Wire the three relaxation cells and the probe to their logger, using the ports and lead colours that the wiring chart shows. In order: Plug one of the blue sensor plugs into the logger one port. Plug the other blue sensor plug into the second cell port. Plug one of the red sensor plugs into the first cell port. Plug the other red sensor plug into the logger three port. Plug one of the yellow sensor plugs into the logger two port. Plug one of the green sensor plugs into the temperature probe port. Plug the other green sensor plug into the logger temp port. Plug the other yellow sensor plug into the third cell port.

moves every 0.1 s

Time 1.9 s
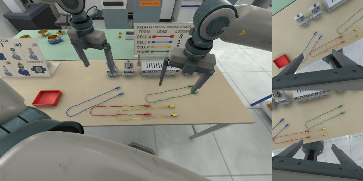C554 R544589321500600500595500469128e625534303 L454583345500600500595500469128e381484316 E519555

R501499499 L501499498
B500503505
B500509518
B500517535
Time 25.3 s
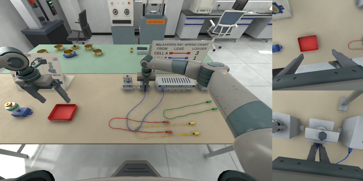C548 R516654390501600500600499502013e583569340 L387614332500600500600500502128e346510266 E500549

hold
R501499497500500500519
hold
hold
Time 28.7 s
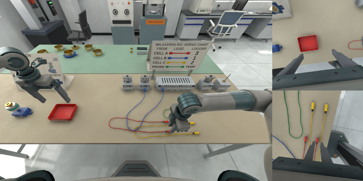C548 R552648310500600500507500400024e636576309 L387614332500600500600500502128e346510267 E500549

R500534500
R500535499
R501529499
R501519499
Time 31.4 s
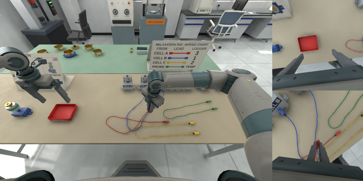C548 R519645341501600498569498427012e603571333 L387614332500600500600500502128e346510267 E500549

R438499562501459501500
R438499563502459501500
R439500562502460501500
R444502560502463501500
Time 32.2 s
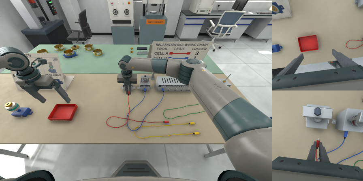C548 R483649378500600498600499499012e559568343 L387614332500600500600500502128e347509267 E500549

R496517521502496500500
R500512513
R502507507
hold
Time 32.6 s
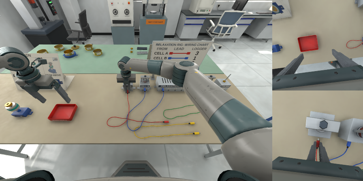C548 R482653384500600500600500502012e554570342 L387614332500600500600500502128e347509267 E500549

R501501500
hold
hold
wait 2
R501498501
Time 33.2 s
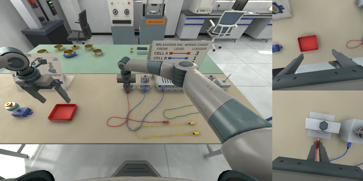C548 R482654384501600500600499502012e554570342 L387614332500600500600500502128e347509267 E500549

R500498504
R500498506
R501498506
R501499506
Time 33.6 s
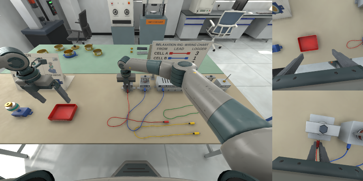C548 R481654386501600500600499502012e552570342 L387614332500600500600500502128e347509267 E500549

R501499506
R501499506
R502498507
R502499508
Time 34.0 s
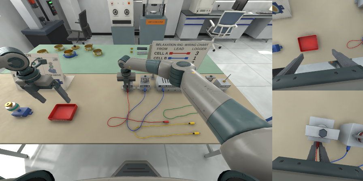C548 R481654388500600499600500502012e551570342 L387614332500600500600500502128e347509267 E500549

R502499510
R502499511
R502499512
R502499513
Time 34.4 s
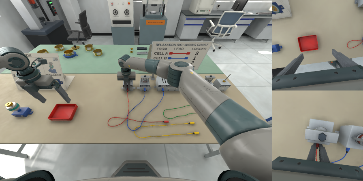C548 R481654390501600498600500502012e548570342 L387614333500600500600500502128e347509268 E500549

R502499513
R501500500501500500500
R501499500
hold
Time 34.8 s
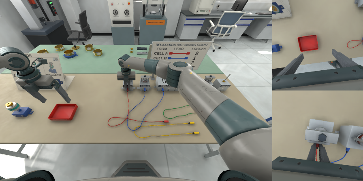C548 R481654390501600498600499502012e548570342 L387614333500600500600500502128e347509268 E500549

hold
hold
hold
R502499499503500501500
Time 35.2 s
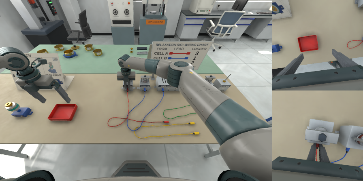C548 R481654390501600498600499502012e549570342 L387614332500600500600500502128e347510267 E500549

R502499497
hold
hold
hold
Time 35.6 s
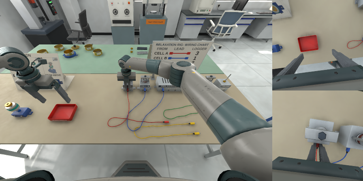C548 R481654389500600500600500503012e551570341 L387614332500600500600500502128e347509267 E500549

hold
R501498498500500500500
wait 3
R501498498500500500520
hold
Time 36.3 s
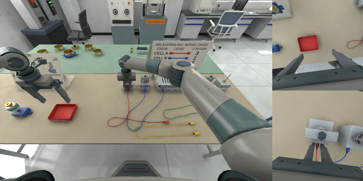C548 R481654389500600500600500503032e551570342 L387614332500600500600500502128e347509267 E500549

hold
hold
R501499497
R501496493
R503491486499501500500
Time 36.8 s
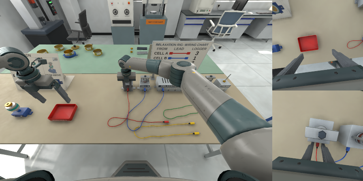C548 R481653388500600500600500503032e552570342 L387614332500600500600500502128e347509267 E500549

R504483476499502500500
R510479467499505500504
R519480461500512500500
R532485457500520500500
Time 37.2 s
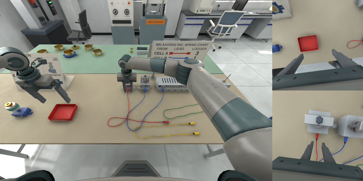C548 R483649381500600500600500499036e560567343 L387614332500600500600500502128e347509267 E500549

R546492453499529500500
R558496449499537500500
R565499445499542500500
R569499443499545500500
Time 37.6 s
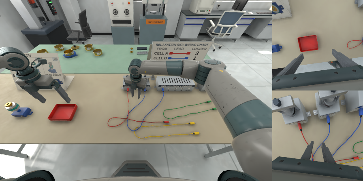C548 R501646364500600501592501460036e583567341 L387614332500600500600500502128e346510267 E500549

R570500442498546500500
R571500442498547500500
R571500442498547500500
R570500443499546500500
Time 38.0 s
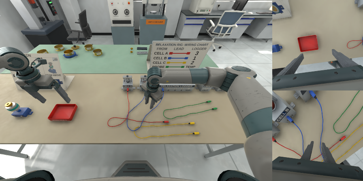C548 R521646348500600501564501423036e608570331 L387614332500600500600500502128e346510267 E500549

R567500445499544500500
R560500450499539500500
R549500460499532500500
R535500470499523500500
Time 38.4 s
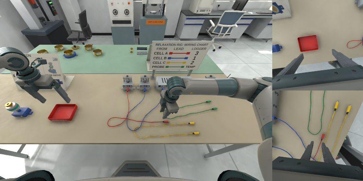C548 R544646330499600501516501401036e629572317 L387614332500600500600500502128e346510267 E500549

R521500482499514499500
R511500490499507499500
hold
hold
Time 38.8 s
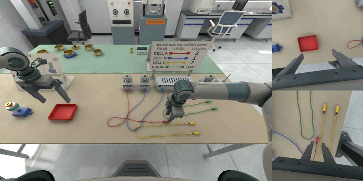C548 R550646326500600500503500400036e634572313 L387614332500600500600500502128e346510267 E500549

R501499499
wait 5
R500500500
hold
hold
hold
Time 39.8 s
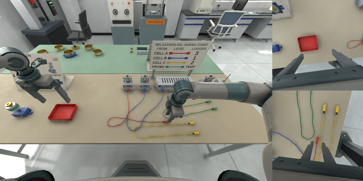C548 R550646326500600500503500400036e634572313 L387614332500600500600500502128e346510267 E500549

R500502499500500500488
R500506500500501500500
R499516500
R499526501
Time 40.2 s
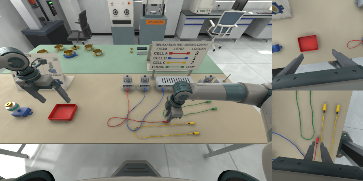C548 R550649326500600500502500400024e633573313 L387614332500600500600500502128e346510267 E500549

R500534500
R500536500e498518496
R501529499e498513497
R500519499
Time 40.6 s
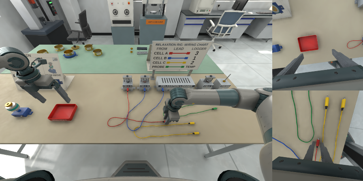C548 R549660326500600499502499400024e632579312 L387614332500600500600500502128e346510267 E500549

hold
hold
hold
hold
R501500499500500500476
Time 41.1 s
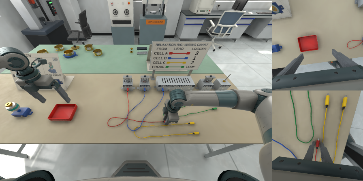C548 R549662326500600500502500400024e632580312 L387614332500600500600500502128e346510267 E500549

hold
hold
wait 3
R501495499
R501489499
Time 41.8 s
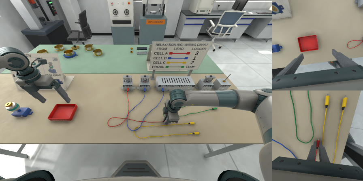C548 R550661326500600499502499400012e632580311 L387614332500600500600500502128e346510267 E500549

R501475501500499501500
R503464504500496501500
R508459512500489500500
R515463521500481500500
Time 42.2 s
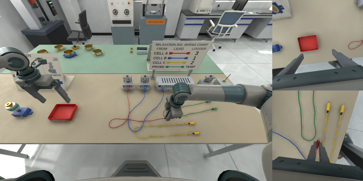C548 R550652328499600500507500400012e634574312 L387614332500600500600500502128e346510267 E500549

R523474533500471500500
R529486543500462500500
R534494551500456500500e508479497
R536498554501453500500
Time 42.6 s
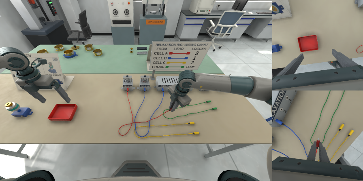C548 R558646341500600499545499411012e637566311 L387614332500600500600500502128e346510267 E500549

R537499555501451500500
R537499555501451499500
R537499556501451499500
R536500556501451500500
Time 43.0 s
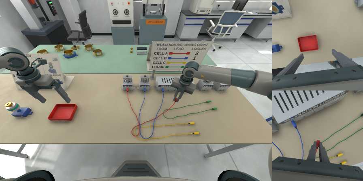C548 R572646363500600499589499455012e638562311 L387614332500600500600500502128e346510267 E500549

R533503554501455500500
R529507550501461500500
R521512543502471499500
R514516535502481499500
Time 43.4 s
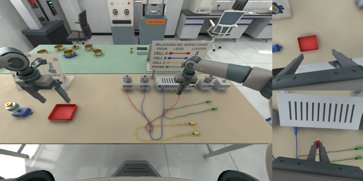C548 R580648380500600499600500495012e634562315 L387614332500600500600500502128e346510267 E500549

R507517525501489499500
R503515518
R500510511
R500506505501500500500
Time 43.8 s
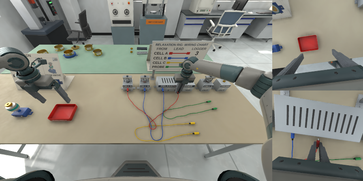C548 R581653386500600499600500502012e629565318 L387614332500600500600500502128e346510267 E500549

hold
hold
hold
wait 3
R500499500
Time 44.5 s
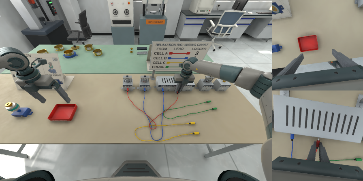C548 R581654386500600500600500502012e629565318 L387614332500600500600500502128e346510267 E500549

R499499502
R499499503
R499498504
R499498504
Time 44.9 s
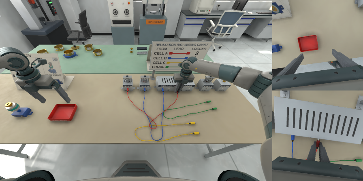C548 R581654387500600500600500502012e628565319 L387614332500600500600500502128e346510267 E500549

R500499505
R500499506
R500499506
R500499506
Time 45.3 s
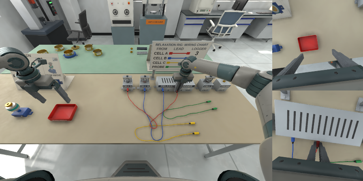C548 R580654389500600499600500502012e627566321 L387614332500600500600500502128e346510267 E500549

R501499507
R501499508
R501499510
R501499511
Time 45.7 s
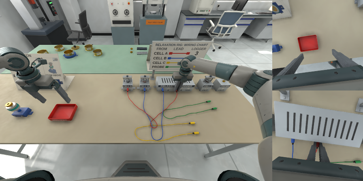C548 R580654391500600498600500502012e625566323 L387614333500600500600500502128e346510268 E500549

R501499512
R501499513
R501499513
R501500500501500500500
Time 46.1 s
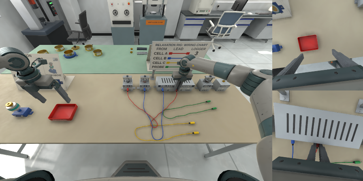C548 R580654393500600497600500502012e623566325 L387614333500600500600500502128e346510269 E500549

R501500500502500500500
hold
hold
hold
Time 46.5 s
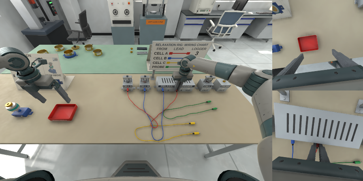C548 R581654391501600498600500502012e624566323 L387614333500600500600500502128e346510267 E500549

hold
R500499500502500500500
R500499498
hold
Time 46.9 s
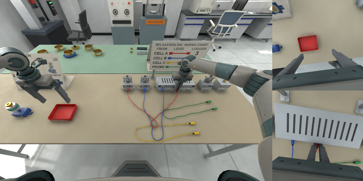C548 R581654391501600499600499502012e625566322 L387614332500600500600500502128e346510267 E500549

hold
R500499497
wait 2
R500499499500500500500
hold
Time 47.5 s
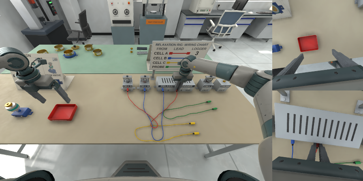C548 R580654391501600500600499502012e625566321 L387614332500600500600500502128e346510267 E500549

hold
hold
R500499498500500500520
hold
hold
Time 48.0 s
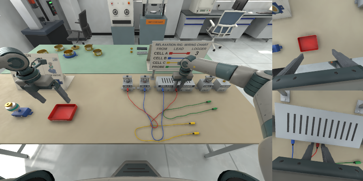C548 R580654391501600500600499502032e625566321 L387614332500600500600500502128e346510267 E500549

R501499499
hold
R501497496
R501494491
R501487481500501501500
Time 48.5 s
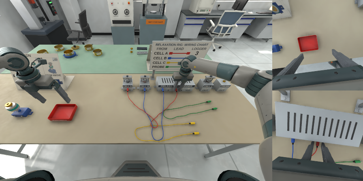C548 R581653390501600500600499502032e626565321 L387614332500600500600500502128e346510267 E500549

R501481470500503501504
R503480461500509501500
R505482454500517500500
R509489448500528500500
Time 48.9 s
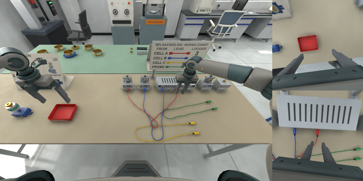C548 R582647377500600500599500489036e634562314 L387614332500600500600500502128e346510267 E500549

R511494442499537500500
R513498436499544501500
R514499433499548501500
R514500430499551501500
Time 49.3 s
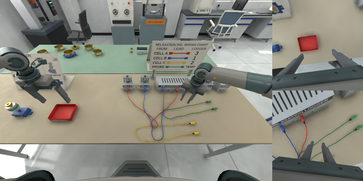C548 R586646356500600500582500442036e646562301 L387614332500600500600500502128e346510267 E500549

R514500430499552501500e529496454
R514499432499550500500
R513500434499548500500
R511500443499541500500
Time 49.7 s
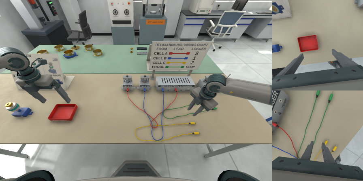C548 R591646337500600500543500410036e656561285 L387614332500600500600500502128e346510267 E500549

R509500454499534501500
R506499469500523501500
R504499481499514500500
hold
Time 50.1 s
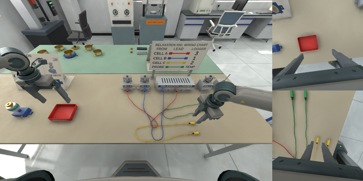C548 R593646325500600500511500401036e660560276 L387614333500600500600500502128e346510268 E500549

hold
hold
hold
R500502499
R499506500501501500500
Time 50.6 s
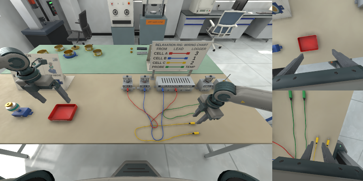C548 R594646324500600499510499401036e661560276 L387615333500600500600500502128e346510268 E500549

R499517500
R499527501500502500500
R499535500
R500536500
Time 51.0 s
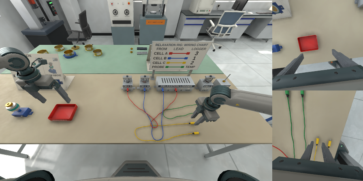C548 R593652325500600500509500400036e660563277 L387615333500600500600500502128e346510268 E500549

R500530499
R500521499
R500511499
hold
